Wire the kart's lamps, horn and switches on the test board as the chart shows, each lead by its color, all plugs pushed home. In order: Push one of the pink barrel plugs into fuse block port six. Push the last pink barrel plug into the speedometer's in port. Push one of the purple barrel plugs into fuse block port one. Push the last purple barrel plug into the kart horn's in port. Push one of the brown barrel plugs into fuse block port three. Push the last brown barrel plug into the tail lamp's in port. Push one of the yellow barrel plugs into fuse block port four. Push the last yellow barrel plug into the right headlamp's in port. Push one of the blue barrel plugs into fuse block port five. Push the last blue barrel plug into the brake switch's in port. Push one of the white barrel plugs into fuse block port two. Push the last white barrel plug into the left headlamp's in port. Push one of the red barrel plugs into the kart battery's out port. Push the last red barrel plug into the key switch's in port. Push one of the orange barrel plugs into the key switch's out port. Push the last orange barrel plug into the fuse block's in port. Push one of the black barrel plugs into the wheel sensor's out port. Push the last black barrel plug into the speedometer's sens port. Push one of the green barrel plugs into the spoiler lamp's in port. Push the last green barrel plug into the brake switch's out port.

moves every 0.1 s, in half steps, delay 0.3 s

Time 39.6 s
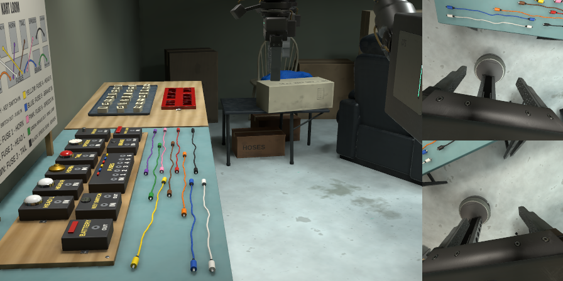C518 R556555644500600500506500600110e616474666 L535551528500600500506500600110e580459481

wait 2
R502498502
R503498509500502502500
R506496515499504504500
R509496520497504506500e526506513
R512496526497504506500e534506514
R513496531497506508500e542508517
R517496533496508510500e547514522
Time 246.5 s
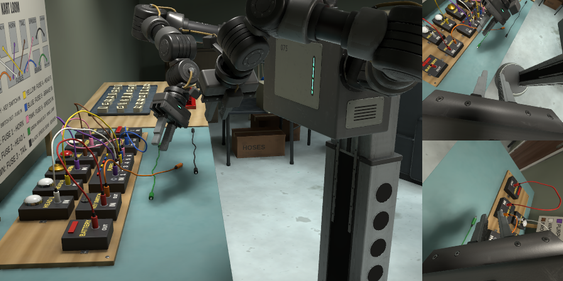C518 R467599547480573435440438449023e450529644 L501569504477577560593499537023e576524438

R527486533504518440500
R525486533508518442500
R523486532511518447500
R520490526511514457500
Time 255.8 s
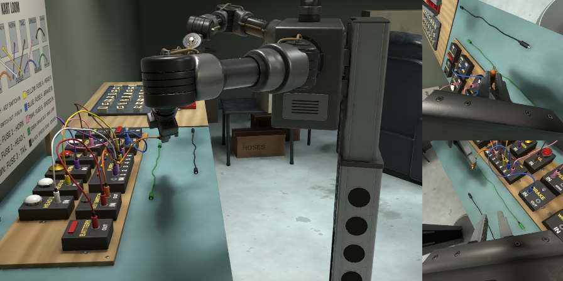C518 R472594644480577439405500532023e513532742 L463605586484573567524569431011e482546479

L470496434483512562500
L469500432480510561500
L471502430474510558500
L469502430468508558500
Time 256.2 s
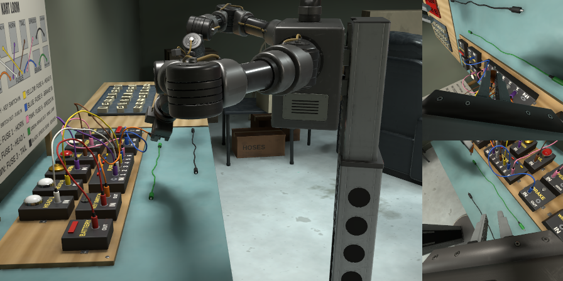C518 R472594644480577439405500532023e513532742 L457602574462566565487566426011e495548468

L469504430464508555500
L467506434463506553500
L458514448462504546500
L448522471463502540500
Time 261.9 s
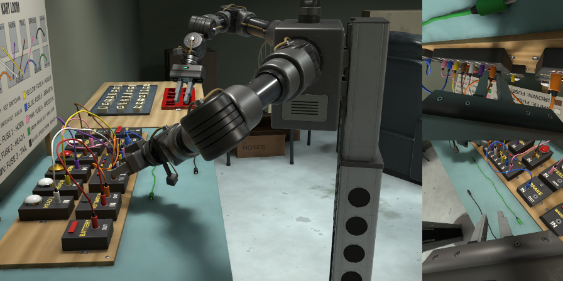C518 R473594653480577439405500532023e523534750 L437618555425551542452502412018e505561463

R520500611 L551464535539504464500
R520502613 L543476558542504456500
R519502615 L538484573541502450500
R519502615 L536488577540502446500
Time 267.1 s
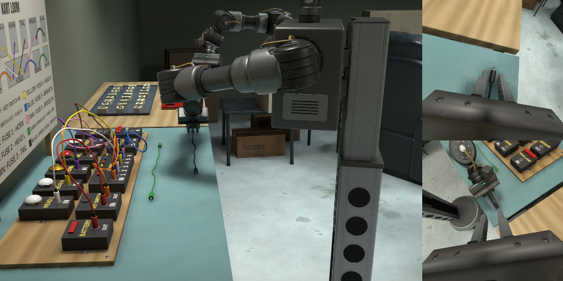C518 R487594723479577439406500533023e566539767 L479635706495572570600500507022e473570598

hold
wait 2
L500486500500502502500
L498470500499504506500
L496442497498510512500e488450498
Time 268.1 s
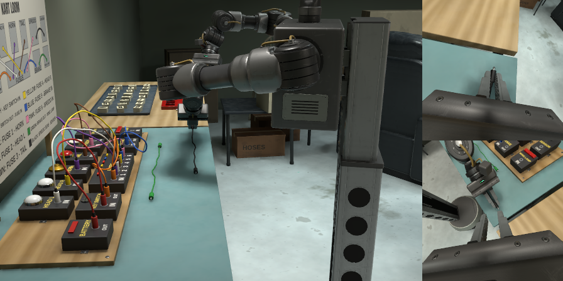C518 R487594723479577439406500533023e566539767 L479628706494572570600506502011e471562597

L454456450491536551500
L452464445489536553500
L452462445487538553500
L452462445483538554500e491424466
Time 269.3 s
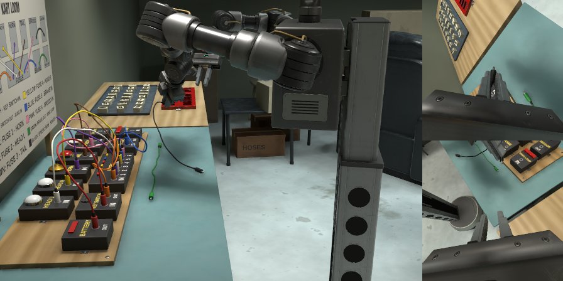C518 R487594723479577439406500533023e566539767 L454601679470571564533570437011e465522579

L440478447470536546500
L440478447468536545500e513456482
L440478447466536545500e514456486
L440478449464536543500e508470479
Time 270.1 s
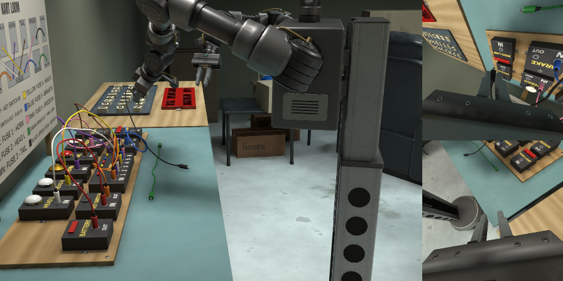C518 R487594723478576439406500533023e566539767 L431593660454571553459536416011e467508570

L427536524483516519500e481564529
L427554551488510512500e482590550
L423562562492508509500e489598565
L429568561495506505500e495608568
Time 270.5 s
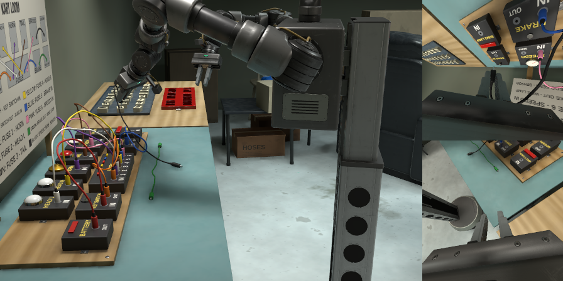C518 R487594723479577439406500533023e566539767 L418594656449571549439510422011e464515570

L438564556497504506500e503608567
L452562543e507600554
L466558531499500504500
L479546519
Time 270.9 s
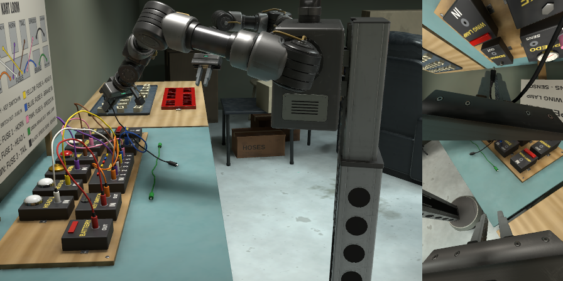C518 R487594723479577439406500533023e566539767 L403606667448571547434502425011e463534583

L490534512
L497516506
hold
hold
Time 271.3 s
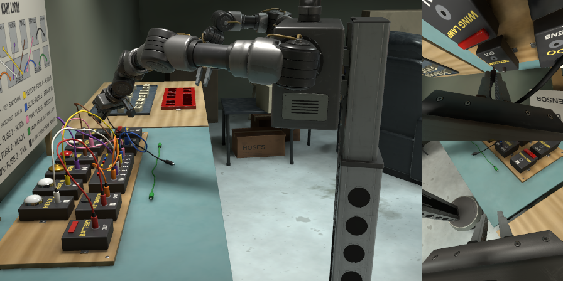C518 R487594723479577439406500533023e566539767 L397616672447571547434500425011e466547590

hold
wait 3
L500506502502502502500
L502514502503502505500
L502520502
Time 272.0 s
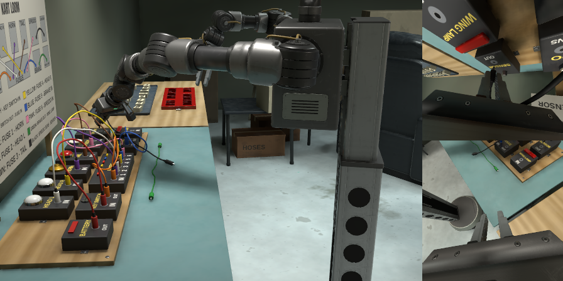C518 R487594723479577439406500533023e566539767 L397617673447570547434500425011e466547590

L500518500
L500520500
L500522500
L500528500
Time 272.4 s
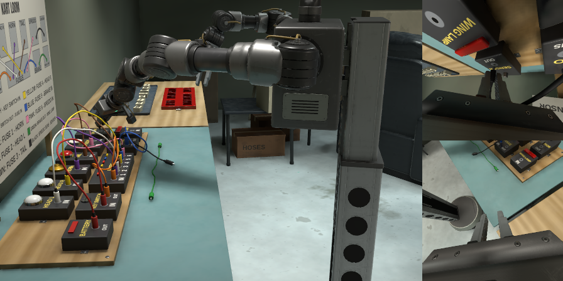C518 R487594723479577439406500533023e566539767 L397620673446569548433500425011e466550590

L500532500
L500530500
hold
L500522500
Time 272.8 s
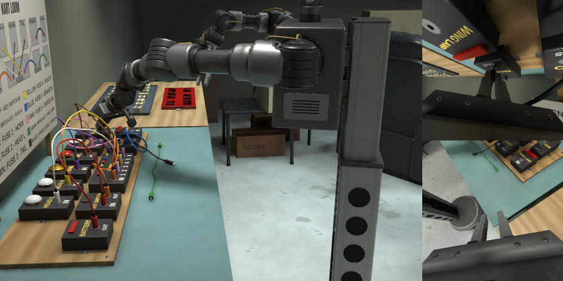C518 R488594723478577439406500533023e566539767 L397622673445567549434500425011e466552590

hold
hold
L500524500e503518505
L500526500e501526504
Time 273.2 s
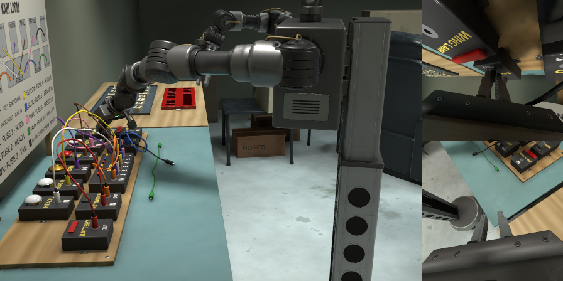C518 R488594723478577439406500533023e566539767 L397623673444567549434500425011e466552590

Le503522505
hold
hold
hold
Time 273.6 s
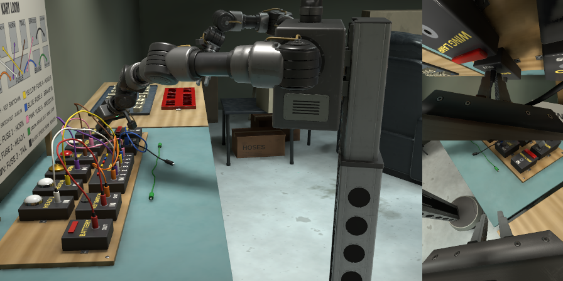C518 R488594723478577439406500533023e566539767 L397623673444567549434500425011e465554589

hold
L500512500
L500500500
L500498500
hold
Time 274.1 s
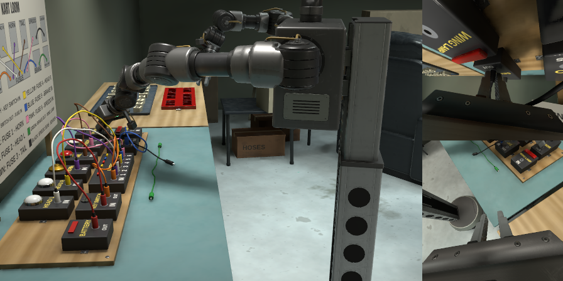C518 R488594723478577439406500533023e566539767 L397623673444567549434500425011e465554589

L500498500
hold
hold
L500498500500500500510
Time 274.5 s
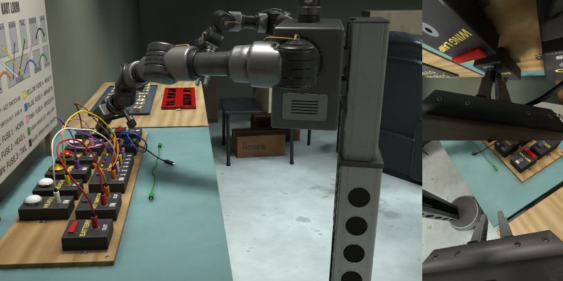C518 R487594723479577439406500533023e566539767 L397623673446569548433500425011e465553589

L500498500500500500508
hold
hold
L503498496
L507492493
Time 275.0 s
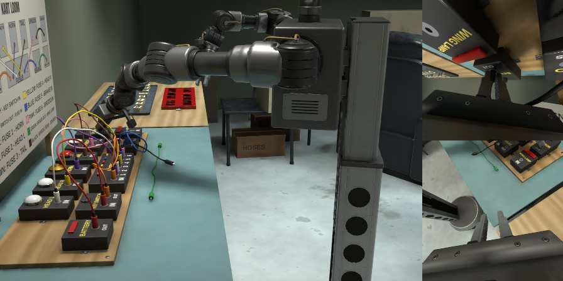C518 R487594723479577439406500533023e566539767 L397622673446569548433500425019e466553590

L515478484
L528462476
L540446464502500498503
L552434454505498497500
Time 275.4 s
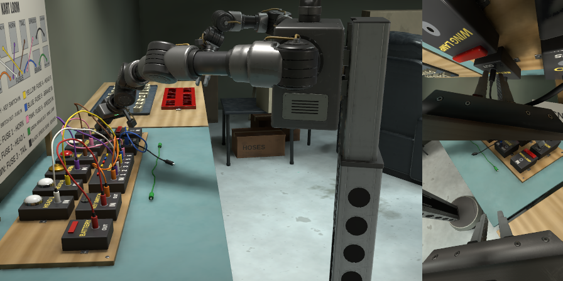C518 R487594723479577439406500533023e566539767 L398621673446569548433500425019e464550587

L560426447505496495500
L566422442505496493500e487426423
R499500494500498500500 L571420439505496493500e494422424
R497502481502492500500 L573422437508496491500
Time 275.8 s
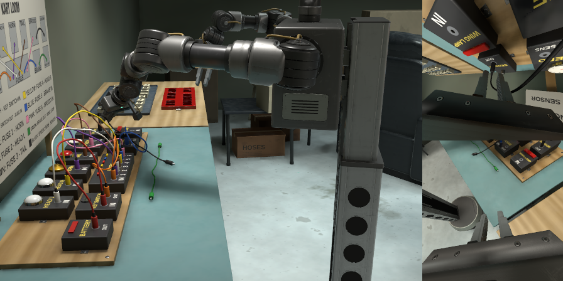C518 R487594723479576439406500533023e566539767 L406611665446568549434502425022e459539573

R491506458502484498500 L573428439510492488500
R484510428504474499500 L570444443515488480500
R477514405506466499500 L567464448521480473500
R475516392506460499500 L567486450528474464500
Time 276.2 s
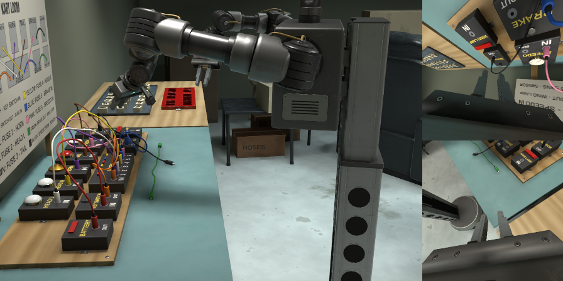C518 R487594721480577439405500530023e563538766 L419596654447568551437508423022e459525558

R474516386506456499500e387476459 L566496454532470457500
R474516386506456499500e385474450 L566504456533468451500
R473516384506456501500 L568506457533468449500
R473516386506458501500 L570506457531466448500e502512438
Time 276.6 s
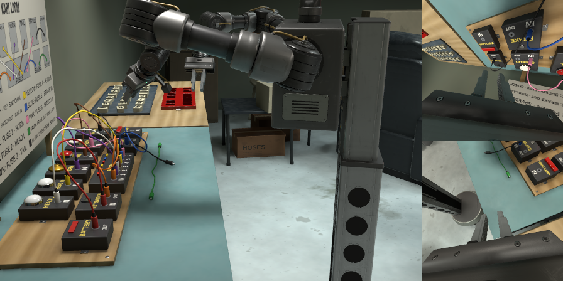C518 R483597703496579439400500507023e544535761 L433589644453570554451531418022e458524545

R472516388506458503500 L568506457527466450500
R474516386506456503500 L570504457525466447500
R474516388506456503500 L568506455523466447500
R472516388506456503500 L563506452521466445500
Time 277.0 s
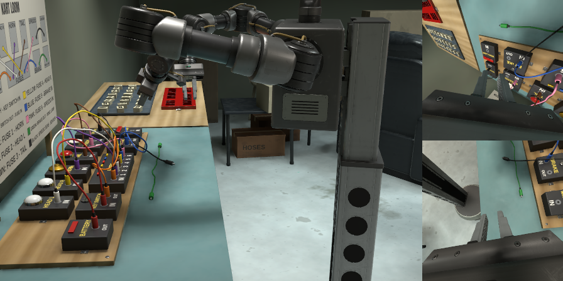C518 R477600681513582444402500478023e521531748 L445590635464571560484559421022e458526533

R470516388506458503500e406482373 L554506444517466444500
R472518388506458503500 L543506438516466444500
R472516390505458505500 L536506433513464445500
R472516390505456507500 L532506428511464445500
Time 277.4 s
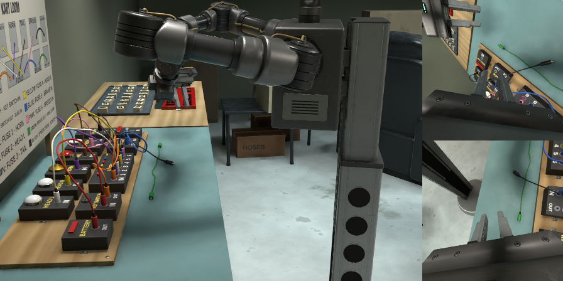C518 R472604660527584453413500450023e501529727 L458591626475573564524568431022e460529521

R472518392503458507500 L531506426509464445500e537514413
R471522394503460505500 L529506426507464444500e543510416
R475532407503466505500 L529506426503464446500
R478546423503472505500 L529506426501464445500
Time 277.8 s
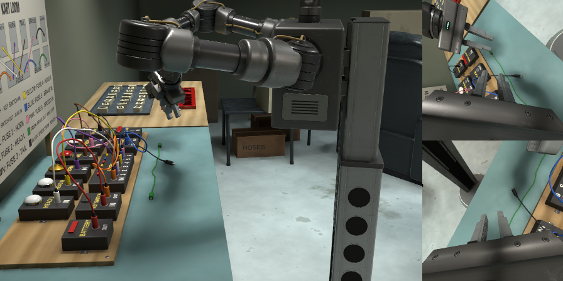C518 R466607639537586465431500428023e488526697 L464592613486574565563558448022e466533505

R483558442501480504500 L528504428499464445500
R487568459502486502500 L528506432497464447500
R490560472500492502500 L524504441495468455500
R495544483500496502500 L518504454496476465500
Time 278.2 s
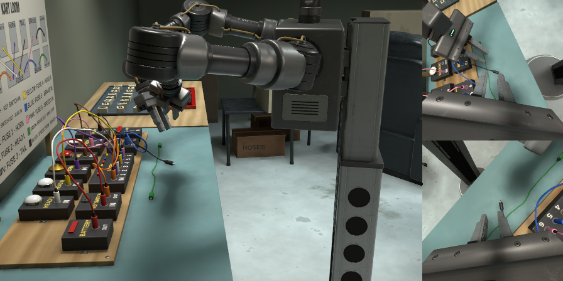C518 R461614621541588476449501414023e484530671 L470593598498576565590530468022e474535490

R497524491 L511502471498486477500
hold
L502500498
hold
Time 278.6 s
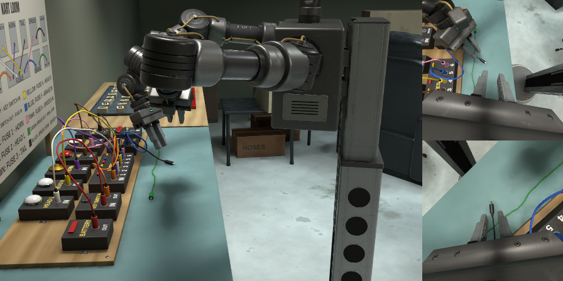C518 R459624616542588478453500412023e483536664 L474594588506577564599505485022e480536483

hold
L500500500
hold
hold
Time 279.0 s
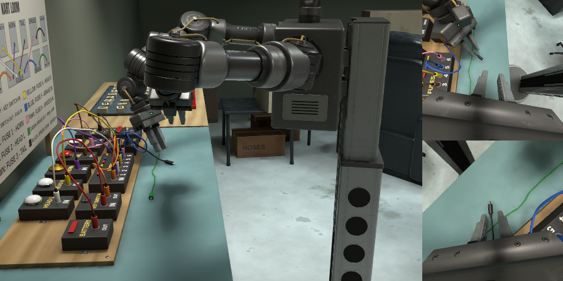C518 R459625616542588478453500412023e483537663 L474594587508577564599500487022e481537481

R508510499500504500500
R516520499500510500500
R525534496500514500500
R525542496500514500500
R519542497
R511534496500504500500
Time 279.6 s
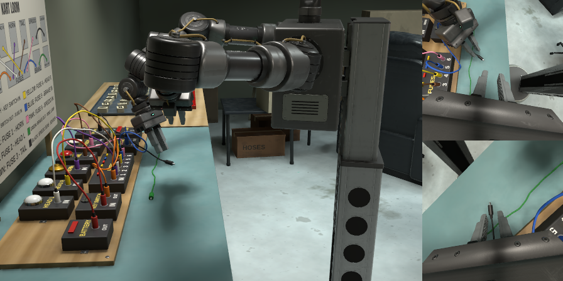C518 R461627615541588477450500414023e483540668 L474594587508576564599500487022e481537481

R505518497
R502508498
hold
R500500502500500500477
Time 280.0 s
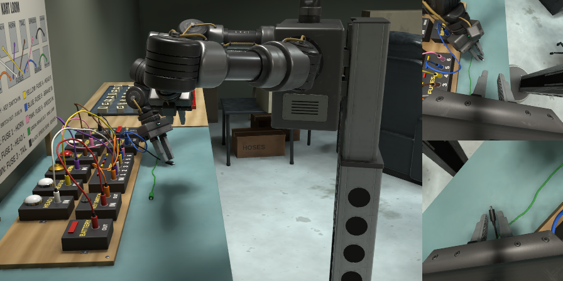C518 R464635615539588475445500416023e482545670 L474594587508577564599500487022e481537481

hold
hold
hold
hold
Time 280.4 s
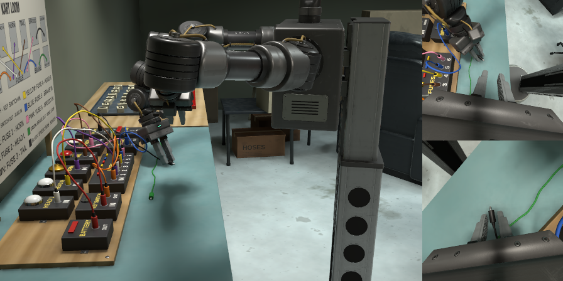C518 R464635615539588475445500416013e482545670 L474594587508577564599500487022e481537481

hold
R504486499496500501500
R510470500491498503500
R516444503485496508500
R519426505478494510500e508456583
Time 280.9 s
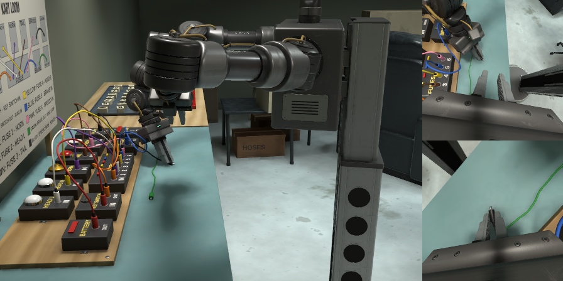C518 R464635614539588474445500416012e482545671 L474594587508576564599500487022e481537481

R512418512468492519500
R501424518461490526500
R485436528456490535500
R474446534456490543500
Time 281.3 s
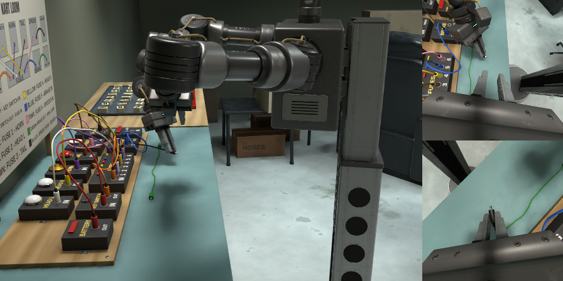C518 R467622615533587464449484415012e484537686 L474594587508576564599500487022e481537481

R469452539463492553500
R467452539470494558500
R467452539480496561500
R465454541487498563500
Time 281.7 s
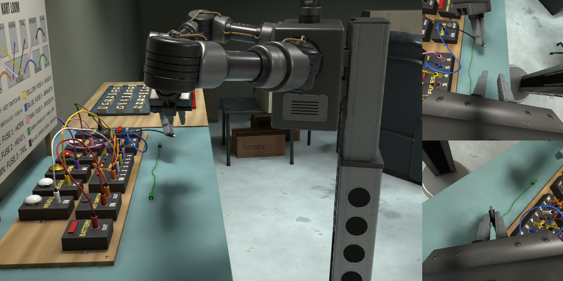C518 R463611621513581442464450421012e491536711 L474594587508576564599500487022e481537481

R460458542495500564500e542486562
R452464545503502565500
R446468544512504563500
R442472543520506562500
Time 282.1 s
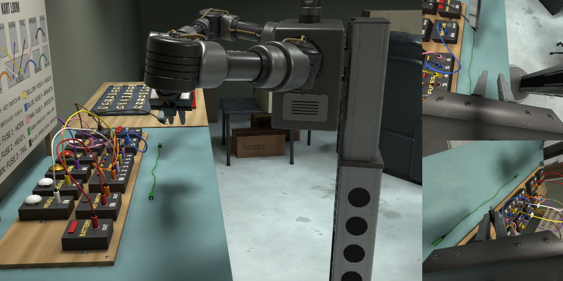C518 R456602629481574435491433426012e500535727 L474594587508576564599500487022e481537481

R440474545527508559500
R439474547533508556500
R439474547540510551500e495466483
R442476545545510548500e487462469
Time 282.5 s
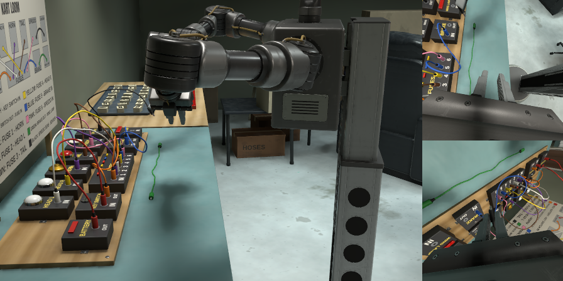C518 R446596638450566444515444419012e504533732 L474594587508577564599500487022e481537481

R437484538544510540500e479466458
R432498531541510533500
R420520515531508523500
R411544501524506516500
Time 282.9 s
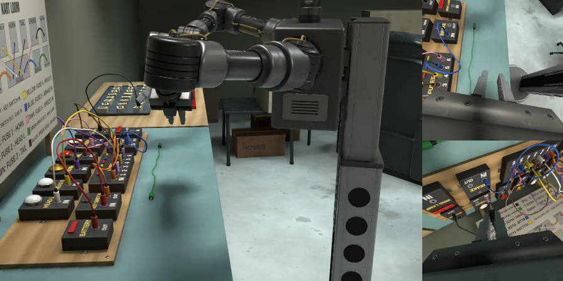C518 R434592647427559466524475406012e502527727 L474594587508577564599500487022e481537481

R403560488515506509500
R400566481511504506500e455552432
R410568481508504503500
R424566483508502503500
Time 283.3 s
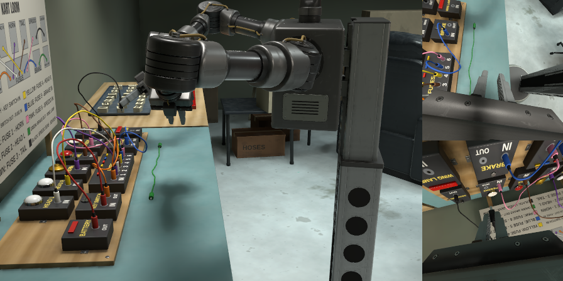C518 R417598648419555479521495402012e495532717 L474594587508577564599500487022e481537481

R445562489
R461554491502500502500
R478542496
R488528496
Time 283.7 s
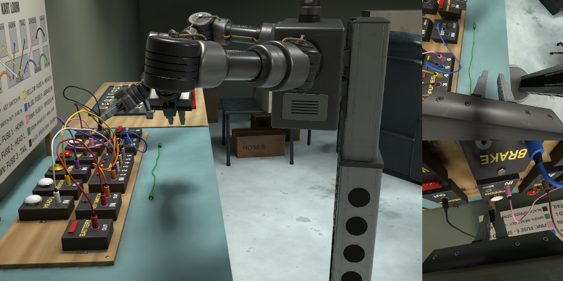C518 R402611645418554484520500402012e488542706 L474594587508577564599500487022e481537481

R494512497
hold
hold
R502500500
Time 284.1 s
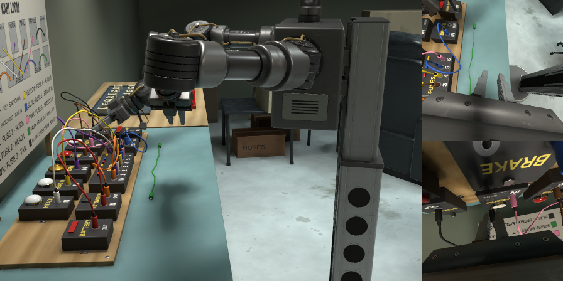C518 R399617645417554484519500402012e487547704 L474594587508577564599500487022e481537481

hold
hold
R500500500
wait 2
R498508500
R498514498
R498520498
R500518500
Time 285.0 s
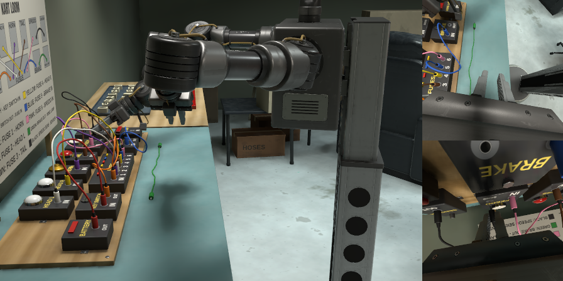C518 R399617645417554484520500402012e487548703 L474594587508577564599500487022e481537481

R502520502
R502524500
R500528500
R500530500
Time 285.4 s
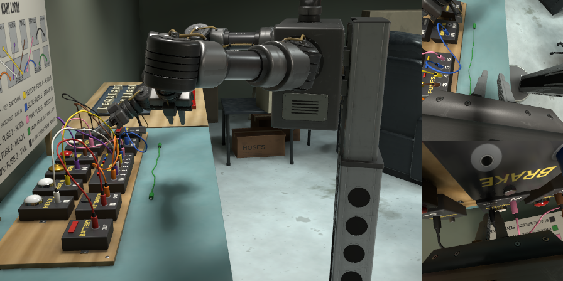C518 R398620644417553484519500402012e487550703 L474594587508577564599500487022e481537481

R500530500
hold
hold
hold
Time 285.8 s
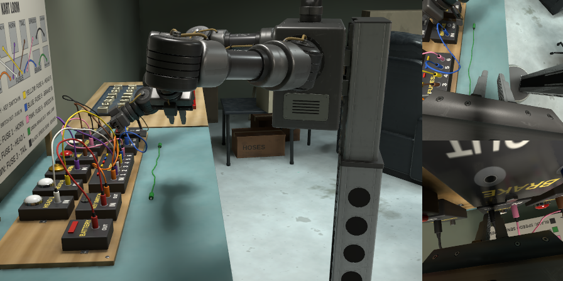C518 R398622644416552484519500402012e487552702 L475594587508577564599500487022e481537481

R500510500
R500500500
hold
R500498500
hold
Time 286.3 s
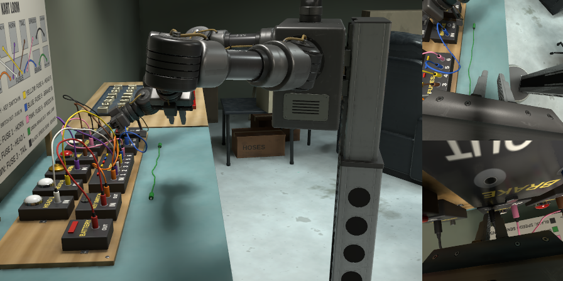C518 R398622644417553484519500402012e487552702 L474594587508577564599500487022e481537481

hold
hold
hold
R500498500500500500510
R500498500500500500507
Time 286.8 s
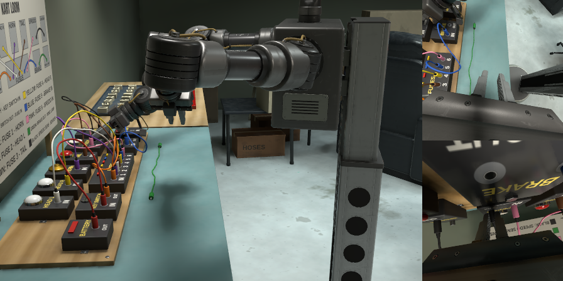C518 R398622644417554484520500402012e487551702 L474594587508577564599500487022e481537481

hold
hold
R502500500
R508494501
R513486504
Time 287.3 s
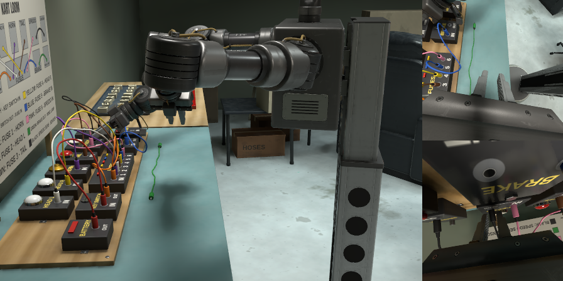C518 R398622644417554484520500402019e487551702 L474594587508577564599500487022e481537481

R527470507e505472521
R541458509498500500504e511460530 L500500502500498500500
R559442512496500499500e517450543 L496502513
R570434516494500499500e522446550 L493506529500498500500
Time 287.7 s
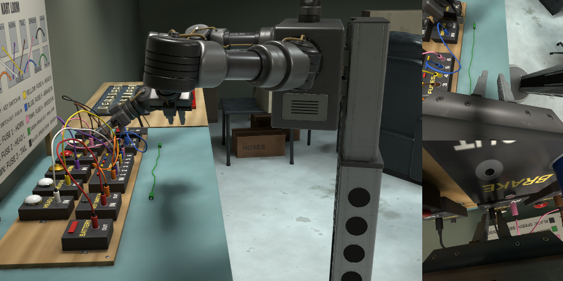C518 R401619645417554484519500402019e487549704 L474594587508577564599500487022e481537481

R580426518494502497500 L482512558500496500500
R586426519492502497500 L474520581500492500500
R588424519490502496500 L467524602500490500500e431498600
R588424521488504496500 L463528611500490500500
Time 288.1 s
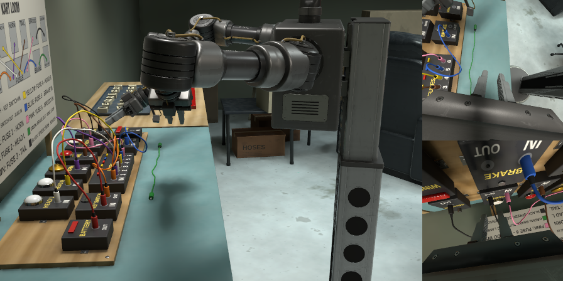C518 R414607647418554482519497402023e492538714 L473595592507576564599500489022e477537486

R583434526485506493500 L462526615500490502500
R578448533478508488500 L462528615500490500500
R566470543465510482500 L462526617500488500500
R556486554453514476500e570506591 L460528617500488500500
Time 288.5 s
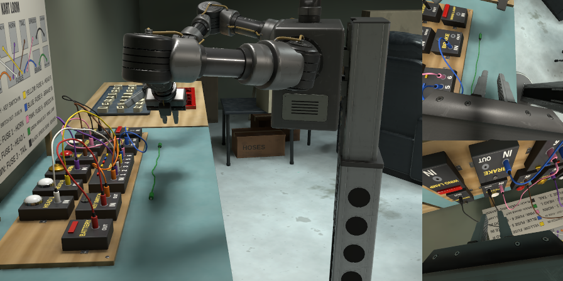C518 R430593651418554480517489402023e499527723 L466600612503577564600500495022e464538506

R548500563448518473500e579522596 L462530615500490502500
R546504564446520471500e584526591 L463534609502490502500
R546506563446520469500 L470542592502492502500
R546504563449520465500 L473554577502492500500
